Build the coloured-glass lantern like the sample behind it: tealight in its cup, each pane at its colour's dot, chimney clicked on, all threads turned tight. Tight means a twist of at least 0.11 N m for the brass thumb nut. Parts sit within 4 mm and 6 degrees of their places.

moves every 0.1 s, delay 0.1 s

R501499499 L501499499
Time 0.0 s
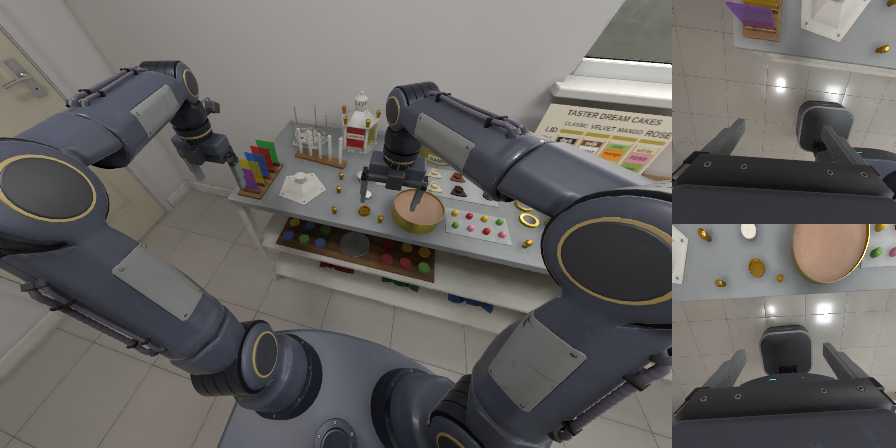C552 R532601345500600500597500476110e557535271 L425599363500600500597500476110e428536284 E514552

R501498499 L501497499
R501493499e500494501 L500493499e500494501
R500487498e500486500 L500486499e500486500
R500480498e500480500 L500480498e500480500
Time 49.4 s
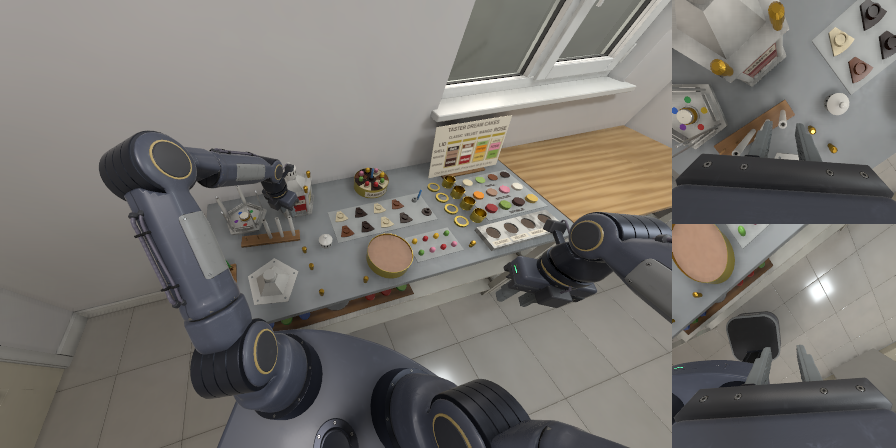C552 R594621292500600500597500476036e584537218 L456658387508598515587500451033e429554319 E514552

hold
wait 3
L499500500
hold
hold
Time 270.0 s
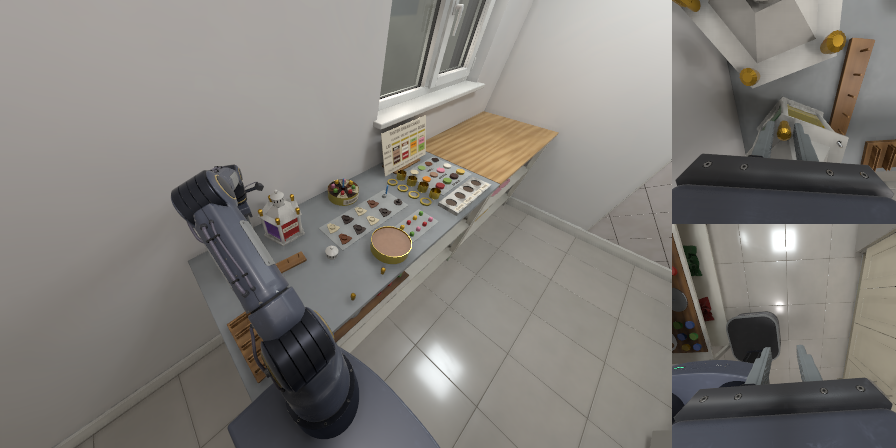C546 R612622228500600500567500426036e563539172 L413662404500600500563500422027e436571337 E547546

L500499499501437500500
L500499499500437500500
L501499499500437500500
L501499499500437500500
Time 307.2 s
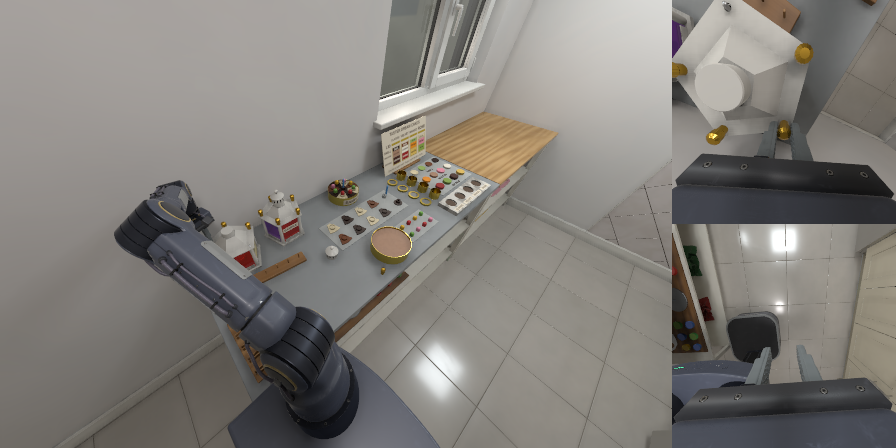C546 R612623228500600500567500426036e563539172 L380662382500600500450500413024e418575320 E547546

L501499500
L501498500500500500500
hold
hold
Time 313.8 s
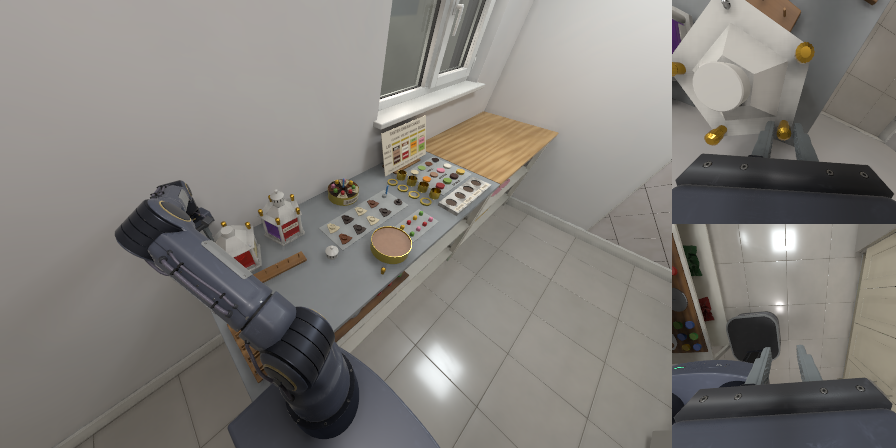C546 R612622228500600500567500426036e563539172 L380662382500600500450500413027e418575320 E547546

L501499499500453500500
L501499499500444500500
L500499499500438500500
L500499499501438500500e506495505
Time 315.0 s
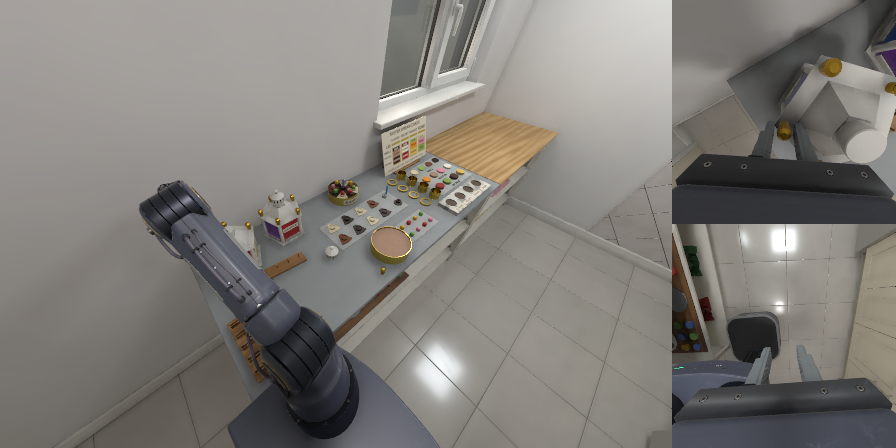C546 R612623228500600500567500426036e563539172 L380663382500600500597500525027e426572328 E547546

L501499499500437500500
L501499499501439500500
L500499499501437500500e506500505
L500499499500438500500
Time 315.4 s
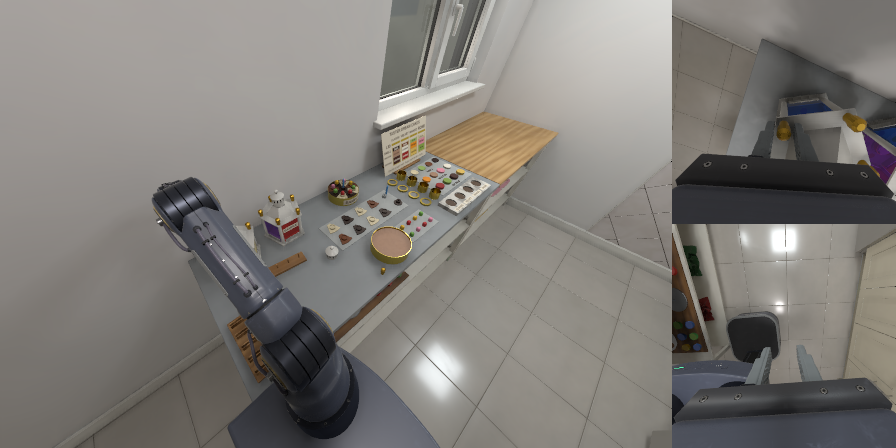C546 R612623228500600500567500426036e563539172 L380663382500600500543500590027e430571331 E547546

L501499499500438500500
L501499499500437500500
L500499499501437500500
L500499499501438500500
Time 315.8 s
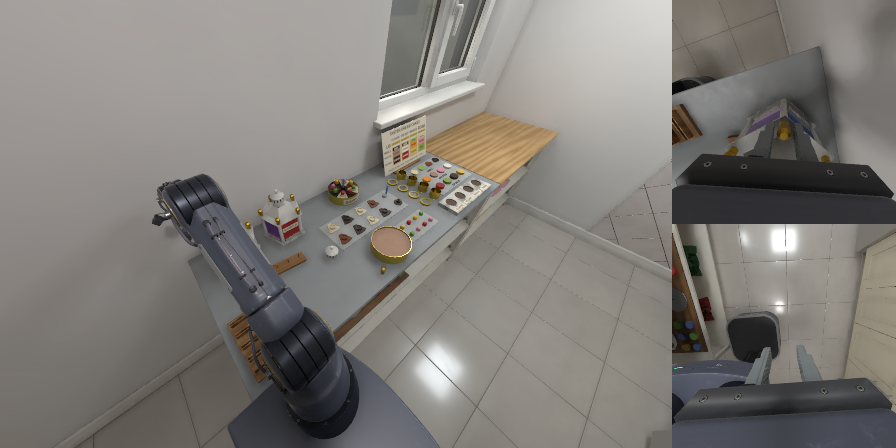C546 R612622228500600500567500426036e563539172 L380662382500600500469500595027e433571334 E547546

L501499499500438500500e506500506
L501499499500439500483
L500499500500448500500
L500500499500462500500
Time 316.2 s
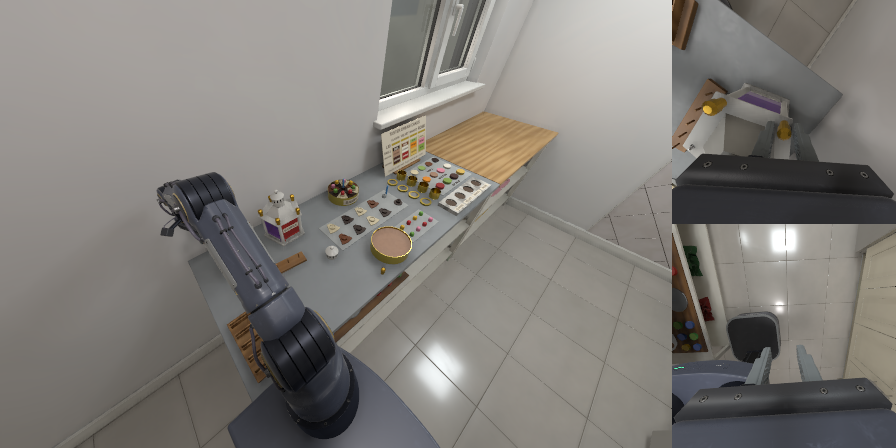C546 R612623228500600500567500426036e563539172 L380663382500600500404500526027e435571337 E547546

L501499499500491500500
L501499499500521500500
L500499499500544500500
L500499499500556500500
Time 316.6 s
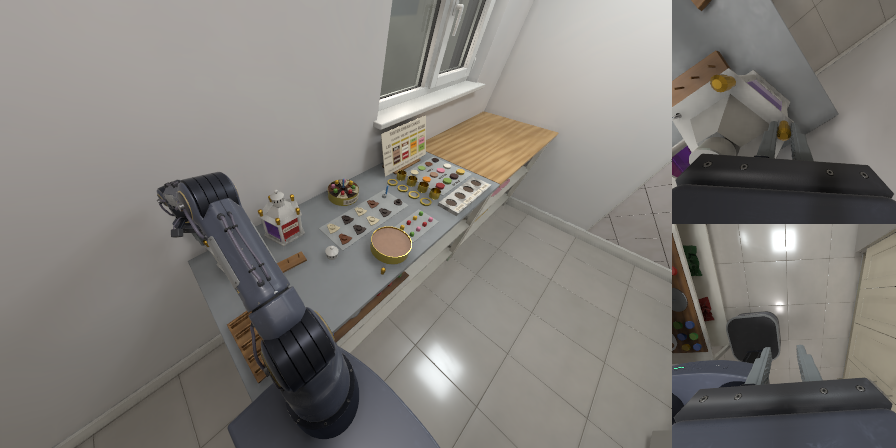C546 R612623228500600500567500426036e563539172 L380663382500600500400500508018e436572338 E547546

L500499499500561500492
L500499499500562500500e491498490
L500499499500563500500
L500498499500562500500
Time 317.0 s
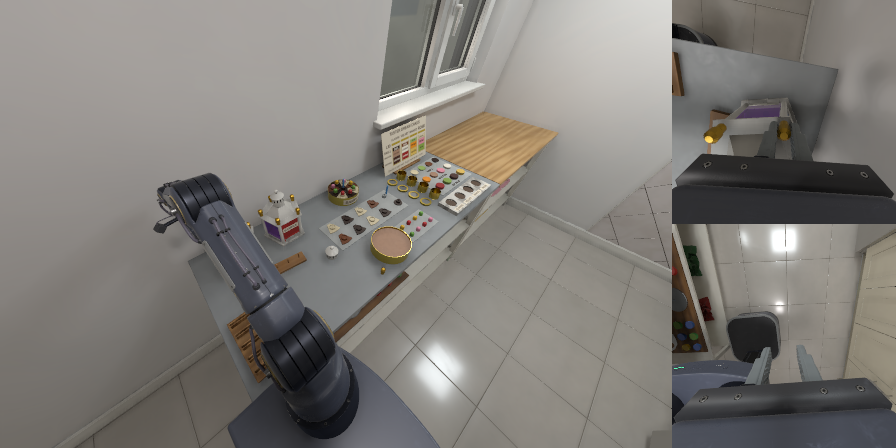C546 R612623228500600500567500426036e563539172 L380663382500600500438500579018e433571335 E547546

L500498499500562500500
L500498499500562500500
L500498499500563500500
L500498499500562500500
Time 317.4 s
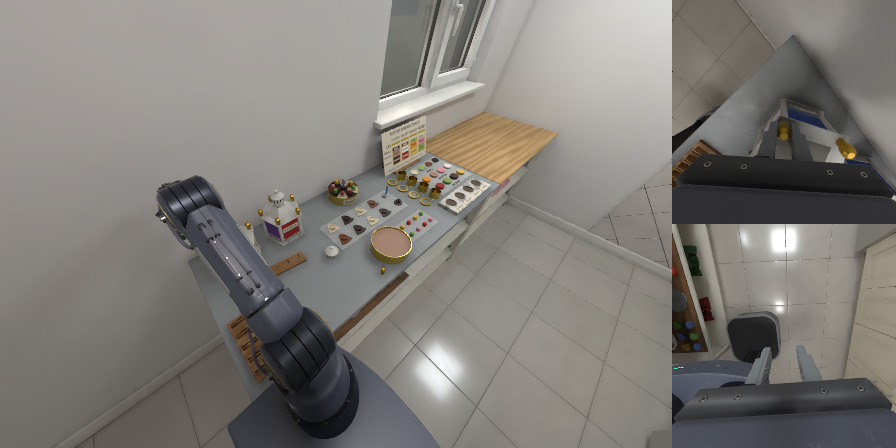C546 R612623228500600500567500426036e563539172 L380663382500600500510500599018e430571332 E547546

L500498499500561500500e491502491
L500498499500562500500
L500498500500562500500
L500498500500562500500
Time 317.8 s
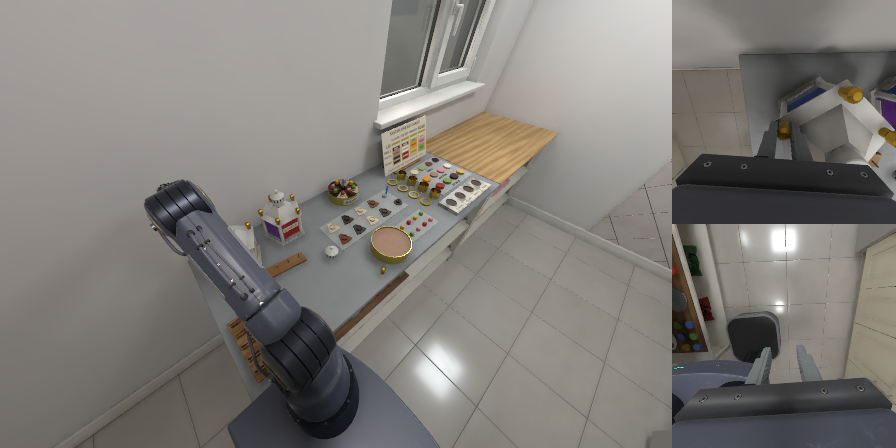C546 R612622228500600500567500426036e563539172 L380663382500600500589500546018e427571328 E547546

L500498500500561501500
L500498500500563501500
L500498500500562501500e491503491
L500498500500561500500
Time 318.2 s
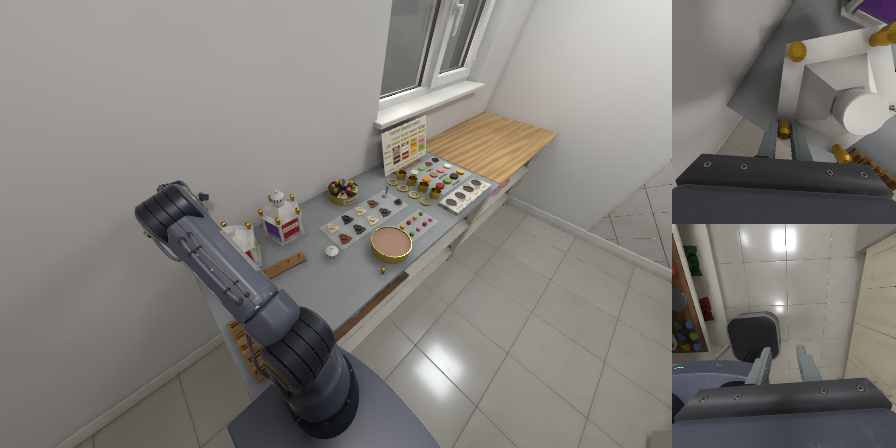C546 R612622228500600500567500426036e563539172 L380663382500600500592500461018e424572326 E547546

L500498500500563500500
L500498499500563500500
L500498499500562501500
L501498499500561501500
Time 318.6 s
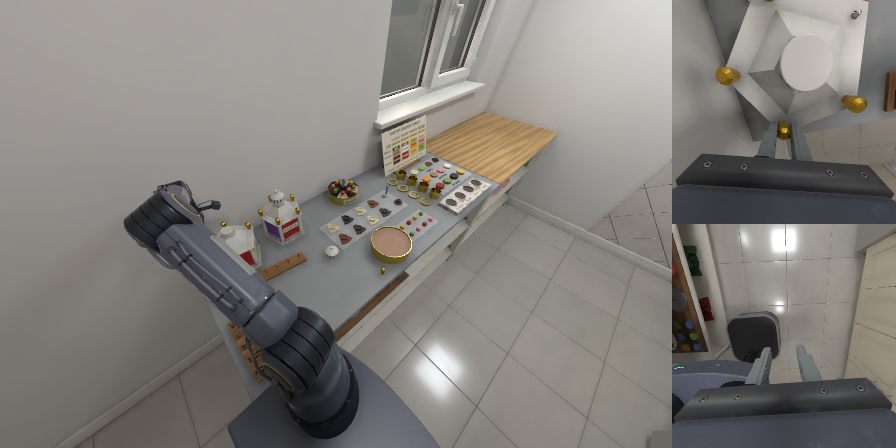C546 R612622228500600500567500426036e563539172 L380663382500600500530500405018e421574322 E547546

L501498499500552500500
L501498499500542500500
L500498499500526500500e494504495
hold
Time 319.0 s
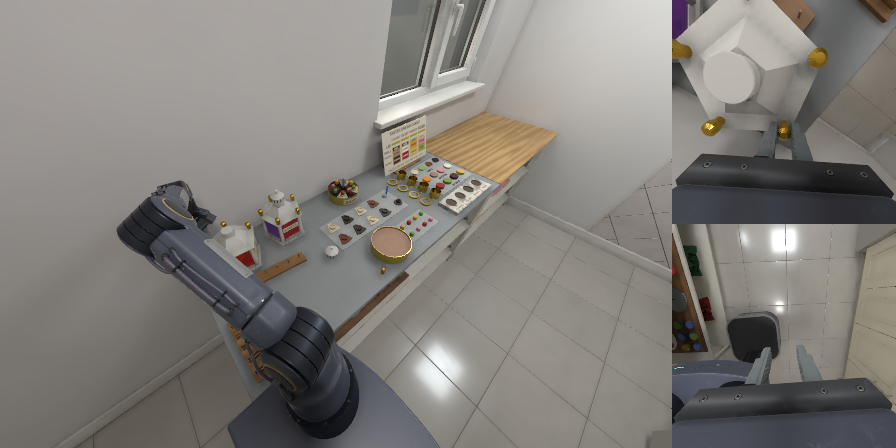C546 R612622228500600500567500426036e563539172 L380663382500600500459500409018e419575320 E547546

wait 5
L501498498
hold
hold
hold
L501498498500506500500
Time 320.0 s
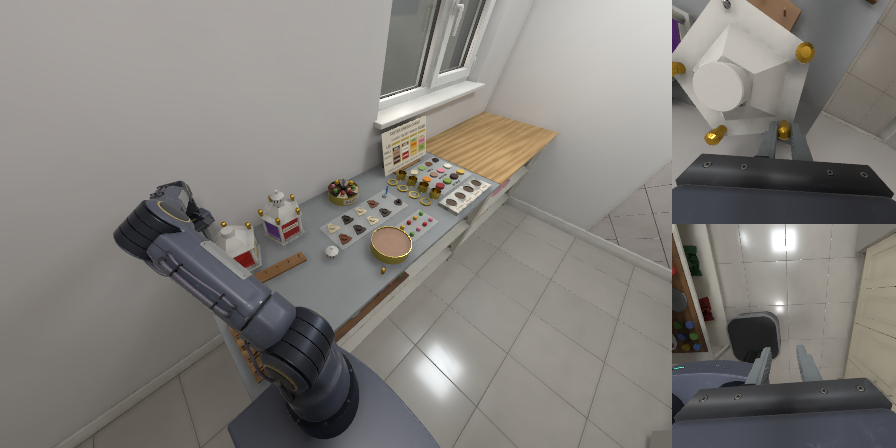C546 R612622228500600500567500426036e564539172 L380663382500600500450500413018e418575319 E547546

L501498498500512500500
L501498498500515500500
L500498499500515500500
L500498499500510500500
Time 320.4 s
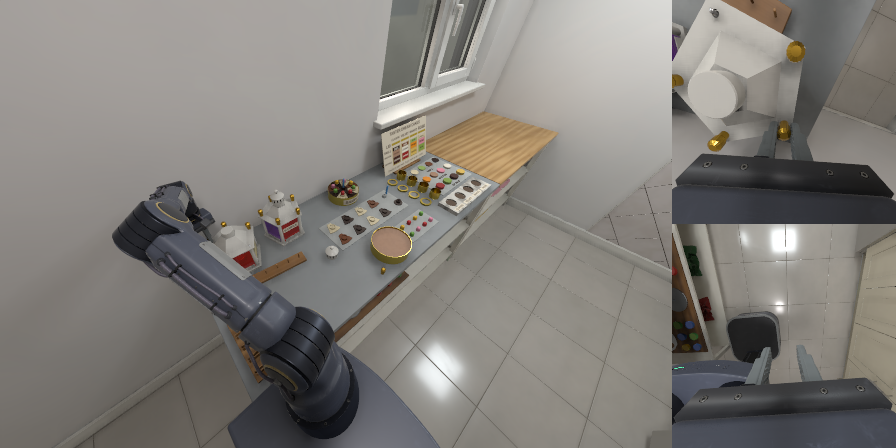C546 R612623228500600500567500426036e563539172 L381663382500600501440500420018e417576319 E547546

hold
hold
L500498499500501500514
hold
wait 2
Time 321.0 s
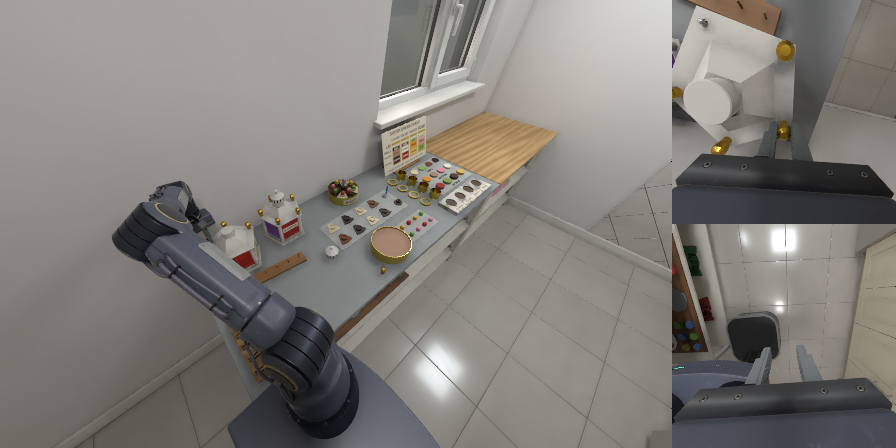C546 R612623228500600500567500426036e563539172 L380663382500600500433500425018e417576319 E547546

hold
hold
L502498499
L502492499
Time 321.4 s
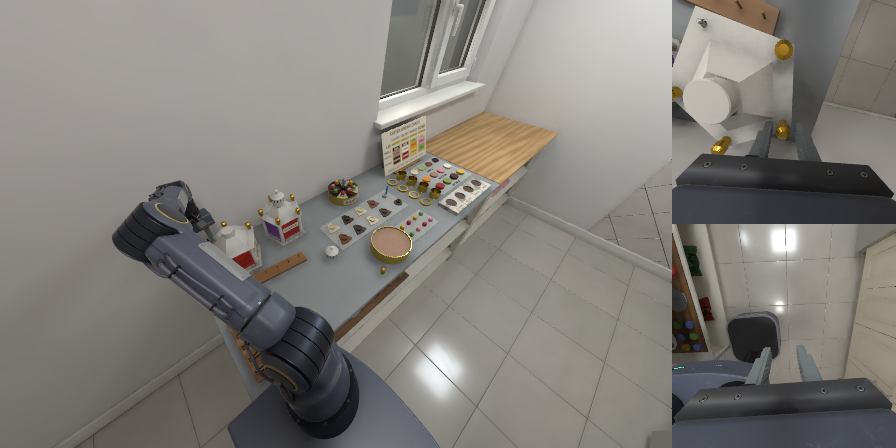C546 R612623228500600500567500426036e563539172 L380662382500600500433500426032e417576319 E547546

L501483499500499500509
L503467500500498500500
L509455499500496500500
L526455498500494500500
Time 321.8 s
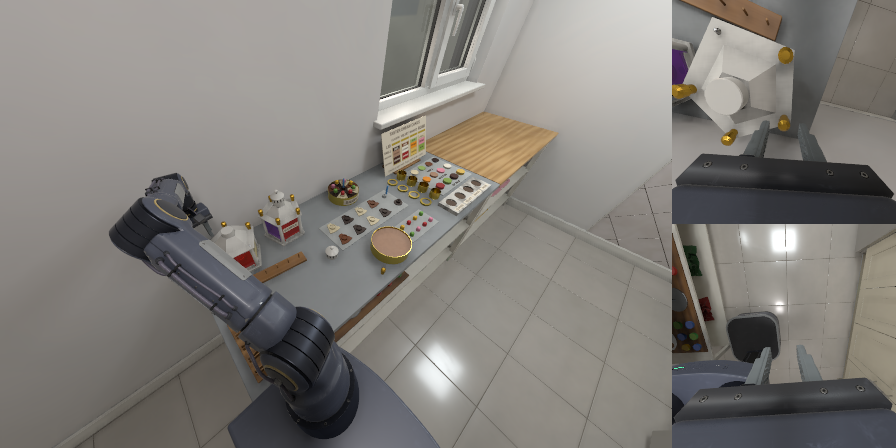C546 R612622228500600500567500426036e564539172 L381653382500600500434500425041e419573318 E547546

L544465496500491500500
L559484495500489500500
L566500495500487500500
L569511495500486500500
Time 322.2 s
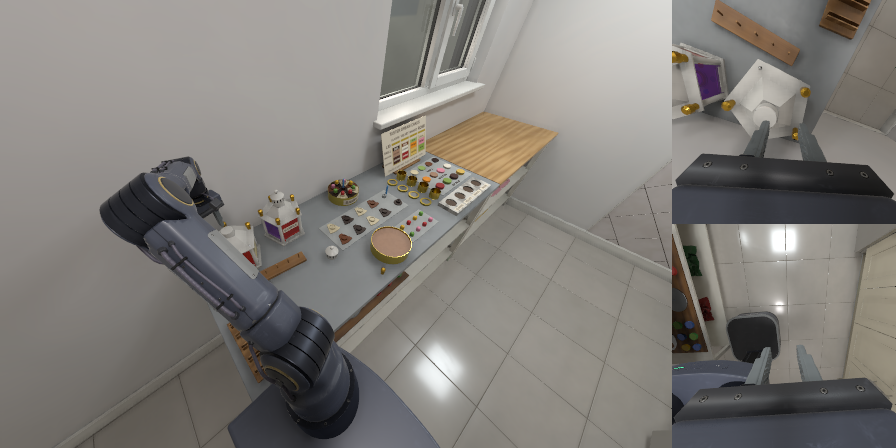C546 R612623228500600500567500426036e563539172 L400643381500600501445500416041e429558314 E547546

L568514495500484500500
L568515494500483499500
L569515495500483499500e519489502
L568514495500482500500e515493504
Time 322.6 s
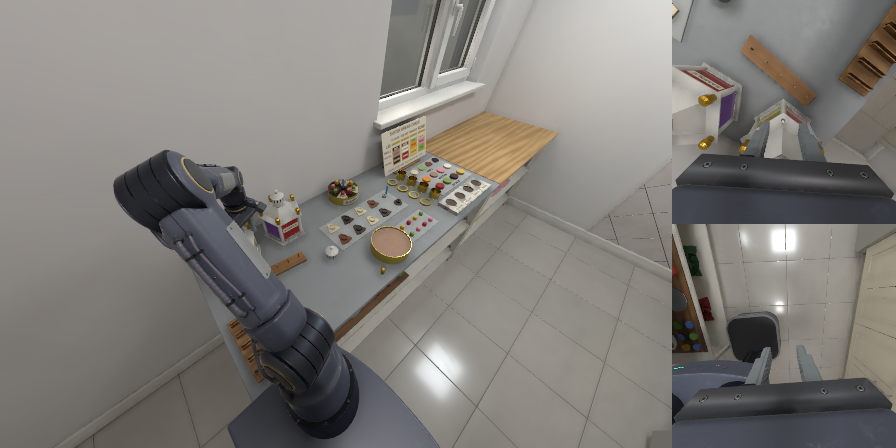C546 R612623228500600500567500426036e563539172 L427648379499600500465500406041e440549314 E547546

L570514495500481500500
L567514495500481499500
L567515495500481499500
L569515495500480499500
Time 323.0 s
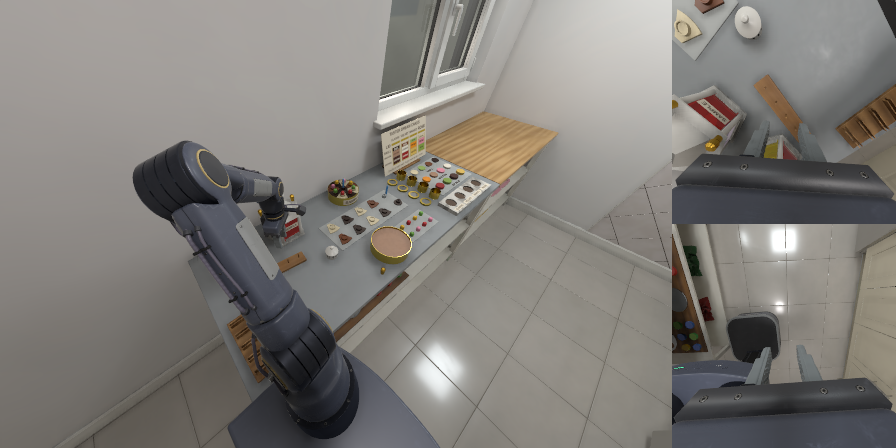C546 R612623228500600500567500426036e563539172 L452654377499600500487500401041e446547316 E547546

L568514495500480500500
L570514495500480500500
L568515495500481499500
L568515495500481499500
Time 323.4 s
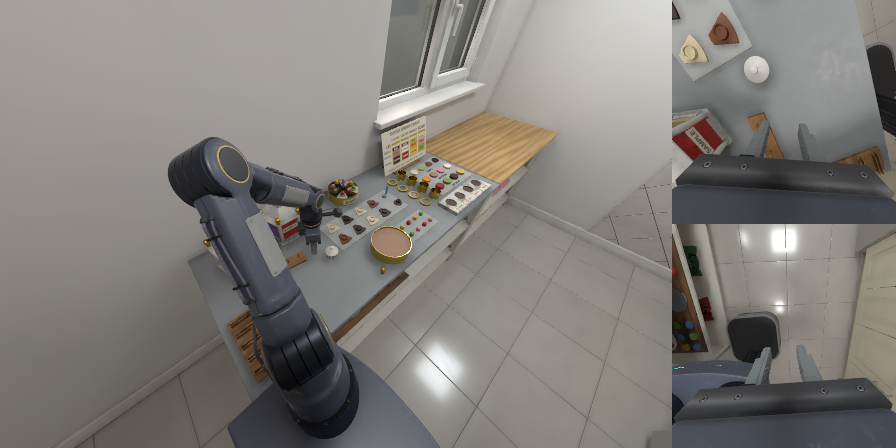C546 R612623228500600500567500426036e563539172 L484661375499600500518500402041e451549325 E547546

L567514495500482500500e522518534
L569514495500482500500e528520534
L569514494501483499500e534521533
L568514494501485499500
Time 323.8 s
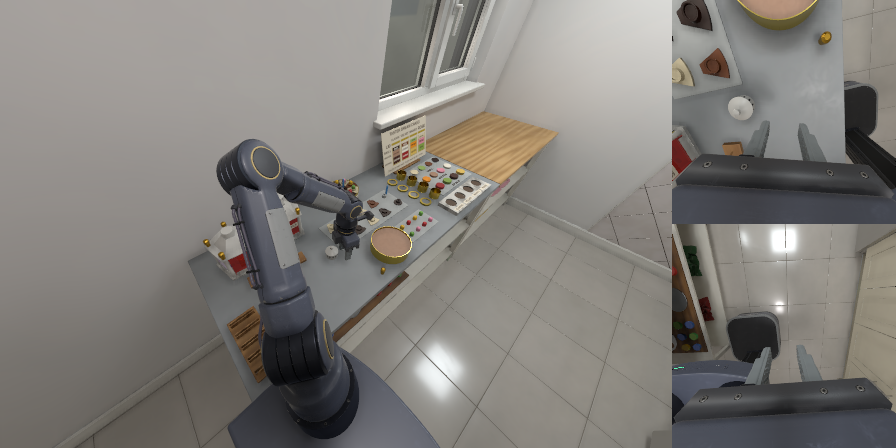C546 R612622228500600500567500426036e563539172 L511667373499600499542500409041e461556339 E547546

L567515494500486499500
L564519495500487500500
L556523496500489500500
L540525496501492499500
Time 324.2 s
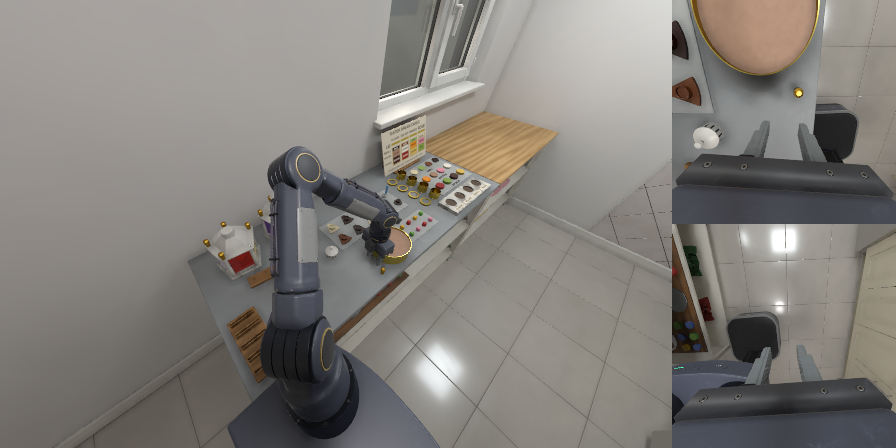C546 R612623228500600500567500426036e563539172 L538675371499600499558500419041e478566350 E547546

L522525497501495499500
L508520499
L502514500500499499500
hold
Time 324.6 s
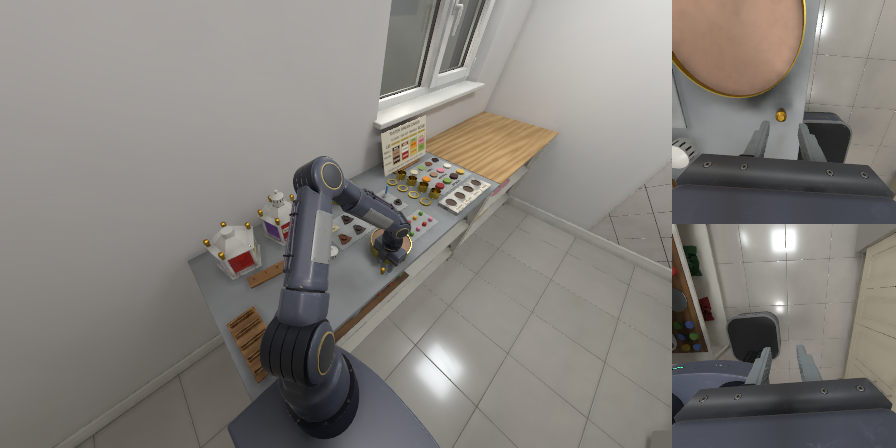C546 R612623228500600500567500426036e563539172 L547684370499600500563500422041e490574355 E547546

hold
L499499499500500500500
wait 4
L498500500
hold
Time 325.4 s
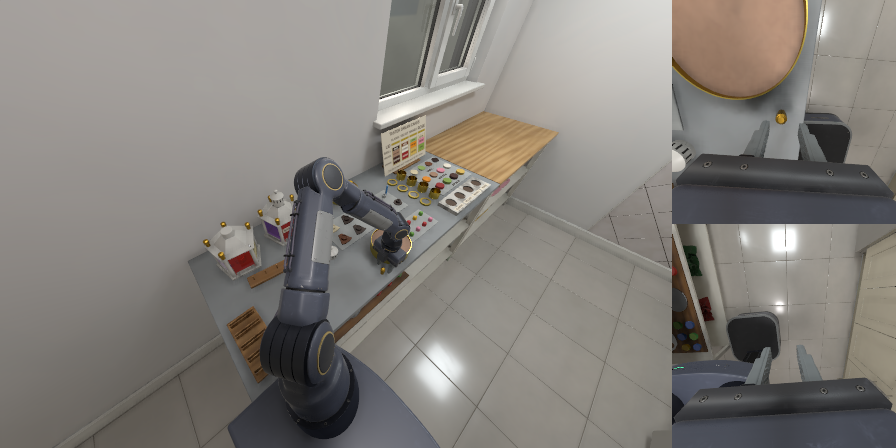C546 R612623228500600500567500426036e563539172 L547685370500600500563500423041e490575355 E547546

hold
hold
L499504501
L499509502
L499516503500499500500e503514507
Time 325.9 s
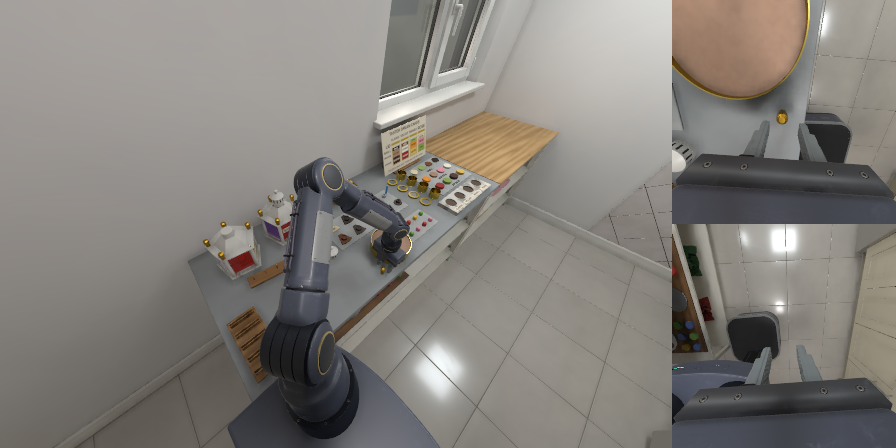C546 R612623228500600500567500426036e563539172 L546686370500600500563500423041e490575355 E547546

L499520503e504516507
L499518501e504514506
L500512500
L500505499
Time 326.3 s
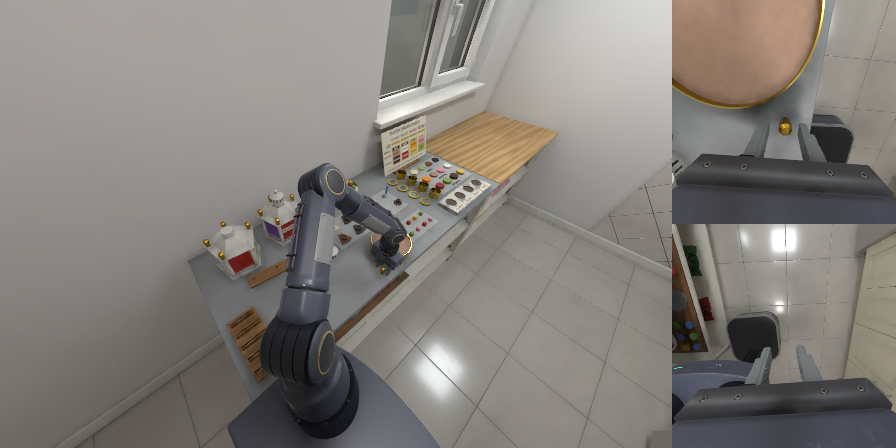C546 R612623228500600500567500426036e563539172 L546693372500600499564500423041e492580358 E547546

hold
hold
hold
L499499500501500500474
hold
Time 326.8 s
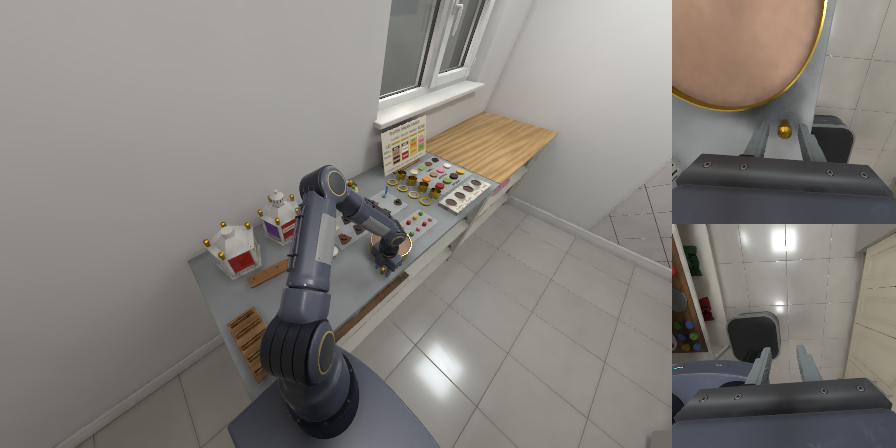C546 R612623228500600500567500426036e563539172 L546695372500600500564500423041e492581358 E547546

L499499499500500500500
hold
hold
hold
